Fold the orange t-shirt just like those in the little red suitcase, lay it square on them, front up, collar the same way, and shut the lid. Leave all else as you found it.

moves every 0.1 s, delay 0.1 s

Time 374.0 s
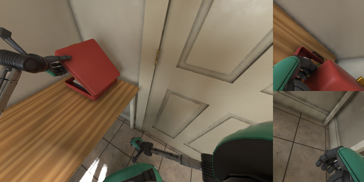C545 R506711297499599488435509576060t515510624i521584626m504584625r487585621l473586609e576602257 L407563366538524590575435486060t515491625i521415626m504416626r488415622l472413609e401577246 E483538

L484516508497496488500
L485517508497496488500
L486517508497495489500
L487517507497495489500i500501500
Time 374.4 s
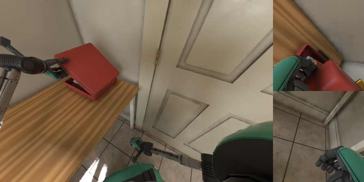C545 R506711297499599488435509576060t515510624i521584626m504584625r487585621l473586609e576602257 L400570370536521591563422493060t515491625i521415626m504416626r488415622l472413609e403578248 E483538

L488516506497495490500i500501499l500501500
L489516506497495490500i500502499
L491516505497495491500
L491516505497496491500
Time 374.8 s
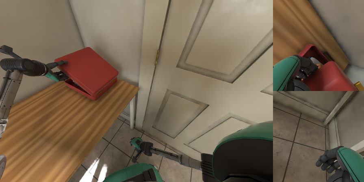C545 R506711297499599488435509576060t515510624i521584626m504584625r487585621l473586609e576602257 L395577373533520592550414500060t515491625i521416625m504416626r488415622l472412609e405578250 E483538

L492515504497496491500i500500501l500502501
L493515504496497492500
L494514504496498493500
L495512504496499493500
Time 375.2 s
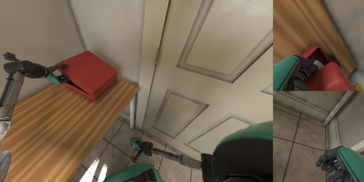C545 R506711297499599488435509576060t515510624i521584626m504584625r487585621l473586609e576602257 L391584374531521593540408507060t515491625i521416626m504416626r488415622l473412609e407577253 E483538

L495512503497499494500
L496511502497499495500i500499500
L497510502497500495500l500503501
L497508502497500496500
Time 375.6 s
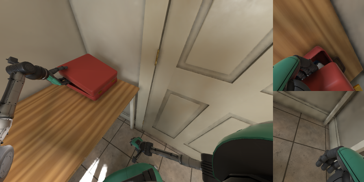C545 R506711297499599488435509576060t515510624i521584626m504584625r487585621l473586609e576602257 L389589376532522592532406511060t515491625i521416626m504416626r488415622l473412609e408575255 E483538

L499505501
hold
Ll500503500
hold
L500500500500500499500l499502500
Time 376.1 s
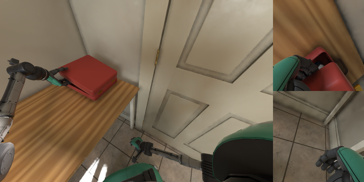C545 R506711297499599488435509576060t515510624i521584626m504584625r487585621l473586609e576602257 L389591376533523592529405513060t515491625i521415626m504416626r488415622l473413609e408574257 E483538

L499501500499500498500
L498502500498501498500
L498503500497502498500l500502501
L498504500497503498500
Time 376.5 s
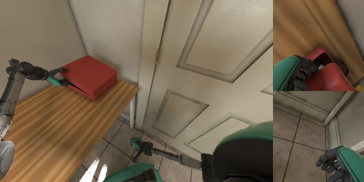C545 R506711297499599488435509576060t515510624i521584626m504584625r487585621l473586609e576602257 L388592376535524591528405515060t515491625i521415626m504416626r488415622l472413609e408573257 E483538

L498504500497503498500
L498504500498502498500
L498504500498502498500
L497503500497502498500l500501500
